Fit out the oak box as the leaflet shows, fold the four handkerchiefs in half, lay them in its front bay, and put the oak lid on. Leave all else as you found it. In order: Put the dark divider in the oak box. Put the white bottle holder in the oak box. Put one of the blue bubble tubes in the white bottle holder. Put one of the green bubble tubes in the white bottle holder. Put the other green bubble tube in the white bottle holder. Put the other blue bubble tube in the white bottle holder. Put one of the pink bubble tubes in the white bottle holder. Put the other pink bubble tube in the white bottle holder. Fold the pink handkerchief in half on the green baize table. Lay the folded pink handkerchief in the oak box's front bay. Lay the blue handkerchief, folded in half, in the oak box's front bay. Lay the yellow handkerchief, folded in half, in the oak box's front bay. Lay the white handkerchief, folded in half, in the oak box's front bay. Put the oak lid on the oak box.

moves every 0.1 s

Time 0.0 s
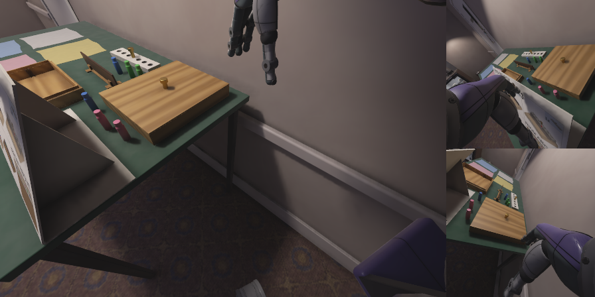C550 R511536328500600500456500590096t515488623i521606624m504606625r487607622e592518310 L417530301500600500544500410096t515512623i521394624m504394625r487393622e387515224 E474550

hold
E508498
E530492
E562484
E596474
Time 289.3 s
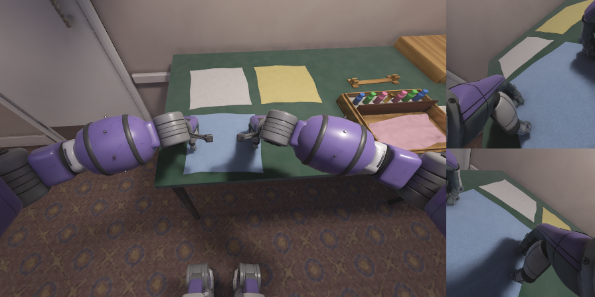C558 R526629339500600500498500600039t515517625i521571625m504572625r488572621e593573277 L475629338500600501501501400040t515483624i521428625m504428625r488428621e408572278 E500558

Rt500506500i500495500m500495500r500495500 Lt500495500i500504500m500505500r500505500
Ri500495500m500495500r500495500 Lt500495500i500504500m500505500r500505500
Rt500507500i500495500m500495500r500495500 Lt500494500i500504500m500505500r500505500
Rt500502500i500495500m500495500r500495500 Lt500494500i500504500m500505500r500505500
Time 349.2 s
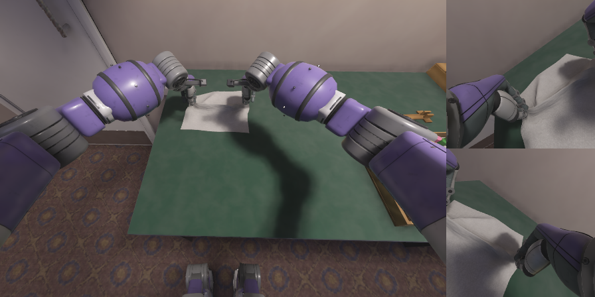C558 R521619378500600501500499600000t514539621i521549625m504548624r487551622e570566295 L469619377500600500501500400000t516459625i524448626m503454624r487453621e423564293 E500558

R500500500
R500500501t501493501i501506501m499505501r500504501
R499500501t501489502i501517503m499514502r500512501
R497500501t500484502i501528503m500524502r500524501
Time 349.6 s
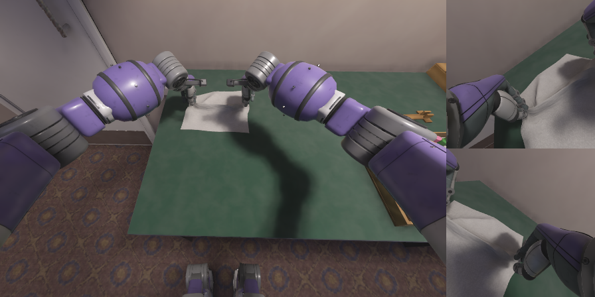C558 R521619378500600501499499600007t514531623i521551626m503555626r487555622e570566295 L469619377500600500501500400000t516459625i524448626m503454624r487453621e423564293 E500558

R497501501t500485501i500524501m501518500r501518499
R497501502t500491500i500516498m501513499
R497502502i500508498m500506499r500506499
R497501501t501500500i500503498
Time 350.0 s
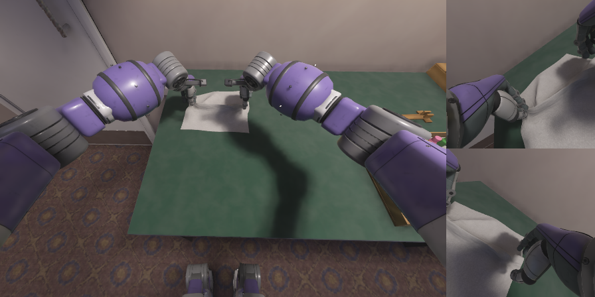C558 R519620379500600501499499600044t514517624i522576626m504576626r488575622e568566295 L469619377500600500501500400000t516459625i524448626m503454624r487453621e423564293 E500558

R497501501
R497501501
R497501501
hold
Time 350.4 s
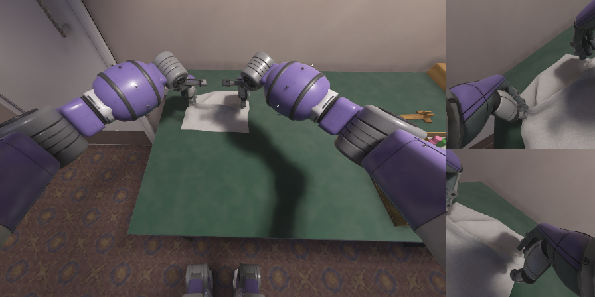C558 R518620379500600501499499600044t515518624i521576625m504577626r487577622e567566296 L469619377500600500501500400000t516459625i524448626m503454624r487453621e423564293 E500558

R499500501
hold
hold
R499505501
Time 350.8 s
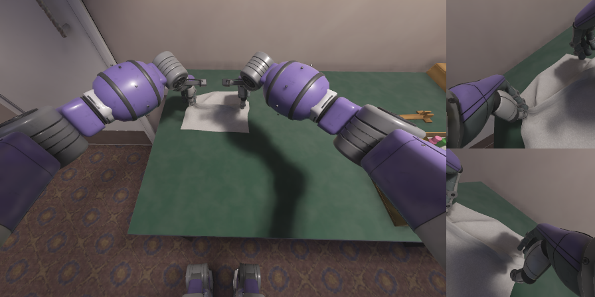C558 R518620379500600501500499600044t515518624i521576625m504577626r487577622e566566296 L469619377500600500501500400000t516459625i524448626m503454624r487453621e423564293 E500558

R499510502
R498512502
R498511502
R499509502
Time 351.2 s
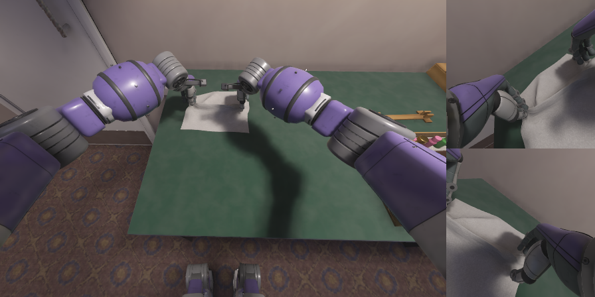C558 R517625380500600500500500600044t515518624i521576625m504577626r487577622e564567296 L469619377500600500501500400000t516459625i524448626m503454624r487453621e423564293 E500558

R500508501
R500507500
R500507500
R500506500
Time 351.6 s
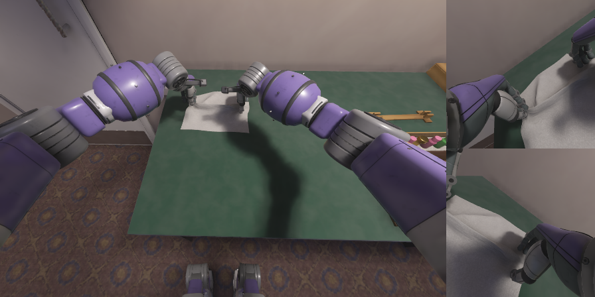C558 R517628380500600500500500600044t515518624i521576625m504577626r487577622e563568296 L469619377500600500501500400000t516459625i524448626m503454624r487453621e423564293 E500558

R500506500
R500504500
hold
hold
Rt500505500i500496500m500495500r500495500
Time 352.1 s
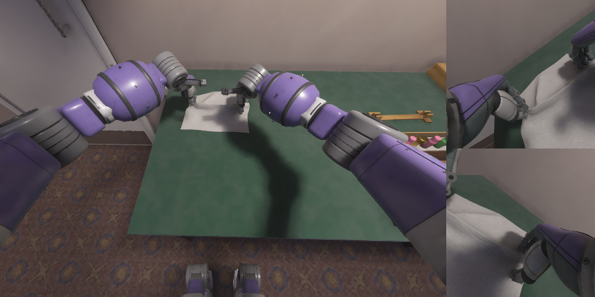C558 R517629380500600501499499600044t515517624i521576625m504576625r487577622e562569295 L469619377500600500501500400000t516459625i524448626m503454624r487453621e423564293 E500558

hold
Ri500496500r500495500
Rt500504500i500496500m500495500r500495500
Rm500495500r500495500
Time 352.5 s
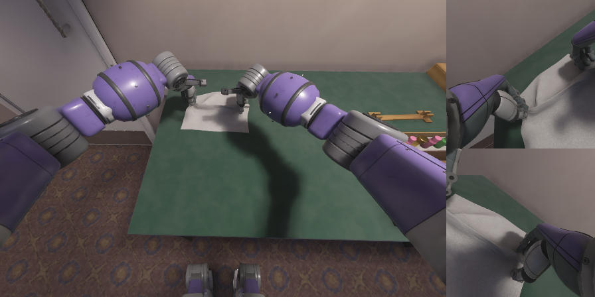C558 R517629380500600501499499600036t515520624i521571625m504571625r487570622e562569296 L469619377500600500501500400000t516459625i524448626m503454624r487453621e423564293 E500558

Rt500504500i500497500m500495500r500495500
Rt500505500i500497500m500495500r500495500
Ri500497500m500495500r500495500
Rt500506500i500497500m500495500r500495500
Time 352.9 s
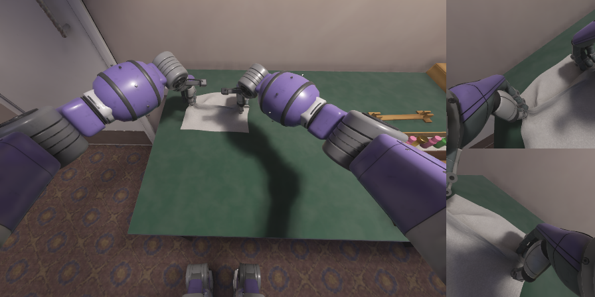C558 R517628380500600500499500600030t514520625i521567625m504565625r487564622e562569296 L469619377500600500501500400000t516459625i524448626m503454624r487453621e423564293 E500558

Rt501506500i500497501m500495500r500495500
Rt501502500i500497501m500495500r500495500
Ri500496500m500495500r500495500
Ri500493500m500494500r500495500
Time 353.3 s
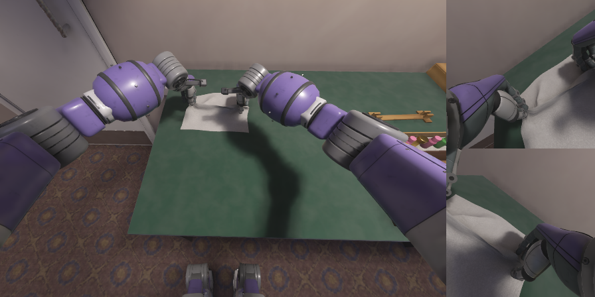C558 R517628380500600500499500600025t515521625i521564626m504559626r487557622e562569296 L469619377500600500501500400000t516459625i524448626m503454624r487453621e423564293 E500558

Ri500493500m500494500r500495500
Ri500494500m500494500r500495500
Ri500492499m500494499r500495500
Ri500492499m500494499r500494500
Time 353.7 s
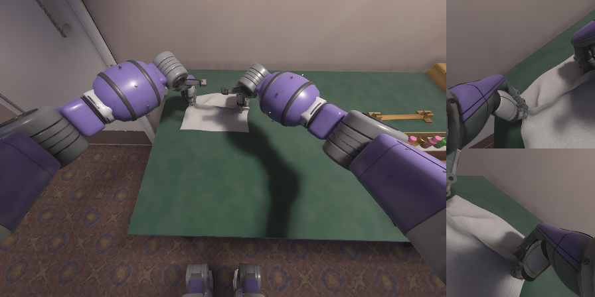C558 R517628381500600501499499600017t515522625i522556626m503552625r487551622e562569296 L469619377500600500501500400000t516459625i524448626m503454624r487453621e423564293 E500558

Ri500493500m501494500r500495500
Ri499494499m501495500
Ri499494499
Rt500510499m500498499
